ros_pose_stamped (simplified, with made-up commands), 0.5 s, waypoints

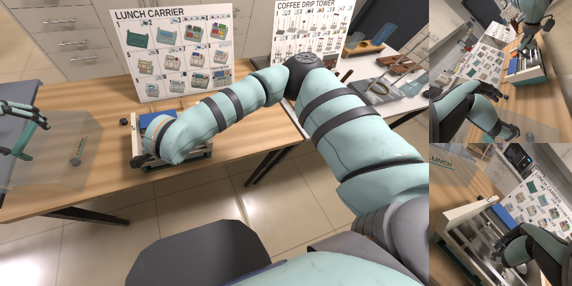R 438 13 86, 1 0 -100, 100 4 1, 2, tips 13 33 104, 17 47 105, 3 47 105. L 449 283 212, 0 0 -100, -67 74 0, 61, tips 13 -3 104, 18 -76 105, 3 -76 106. Base. Camera 180 -21 508, 47 -19 -86, -28 -96 6
right_pose: {position: {x: 0.4380, y: 0.0127, z: 0.0860}, orientation: {x: 0.694, y: 0.720, z: 0.002, w: 0.002}}
right_gripper: {position: 0.0016}
right_thumb: {thumb_x: 0.0130, thumb_y: 0.0330, thumb_z: 0.1039}
right_index: {index_x: 0.0174, index_y: 0.0472, index_z: 0.1048}
right_middle: {middle_x: 0.0033, middle_y: 0.0473, middle_z: 0.1047}
left_pose: {position: {x: 0.4493, y: 0.2827, z: 0.2123}, orientation: {x: 0.361, y: -0.933, z: 0.002, w: 0.001}}
left_gripper: {position: 0.0606}
left_thumb: {thumb_x: 0.0129, thumb_y: -0.0028, thumb_z: 0.1044}
left_index: {index_x: 0.0181, index_y: -0.0759, index_z: 0.1054}
left_middle: {middle_x: 0.0034, middle_y: -0.0762, middle_z: 0.1055}
base: {forward: 0.0000, left: 0.0000, turn_left: 0.000}

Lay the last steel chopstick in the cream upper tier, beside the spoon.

right_pose: {position: {x: 0.4395, y: 0.0124, z: 0.0814}, orientation: {x: 0.694, y: 0.720, z: -0.001, w: -0.002}}
right_gripper: {position: 0.0000}
right_thumb: {thumb_x: 0.0139, thumb_y: 0.0424, thumb_z: 0.1009}
right_index: {index_x: 0.0170, index_y: 0.0403, index_z: 0.1022}
right_middle: {middle_x: 0.0035, middle_y: 0.0446, middle_z: 0.1037}
left_pose: {position: {x: 0.4493, y: 0.2826, z: 0.2123}, orientation: {x: 0.361, y: -0.933, z: 0.002, w: 0.001}}
left_gripper: {position: 0.0605}
left_thumb: {thumb_x: 0.0129, thumb_y: -0.0032, thumb_z: 0.1045}
left_index: {index_x: 0.0181, index_y: -0.0762, index_z: 0.1054}
left_middle: {middle_x: 0.0034, middle_y: -0.0764, middle_z: 0.1055}
